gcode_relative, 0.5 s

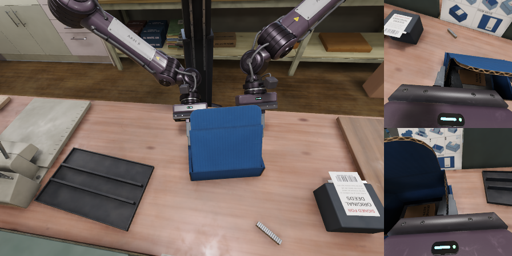R 557 -111 903, 89 -10 -45, -12 -99 -3, 2. L 572 88 920, 71 -5 -71, -4 -100 3, 14. Base. Camera 869 -117 1390, -60 2 -80, 12 99 -7

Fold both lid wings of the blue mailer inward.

T1 G91 G1 X0.5 Y-0.5 Z-1.8 A-0.3 B-2.2 C0.1 S3.6
T2 G91 G1 X-1.3 Y1.0 Z-2.8 A-0.1 B-1.8 C0.4 S14.2
